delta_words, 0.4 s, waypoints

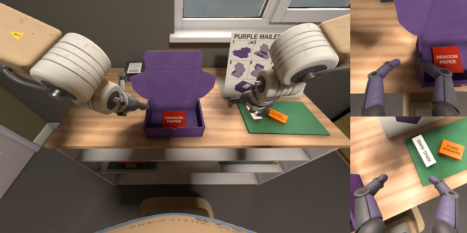R 275 373 345, 21 87 45, 91 0 -42, 93, tips 0 -56 146, 0 54 147. L -154 356 338, 0 80 60, 100 0 1, 37, tips 0 27 146, 0 -27 147. Base. Head 0 50. Camera 472, 0 77 64, 100 0 0

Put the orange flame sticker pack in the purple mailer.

R right 167 down 6 cw 17 open 1t500500500i500501500 L right 1 close 1t500500500i500500500 E499500
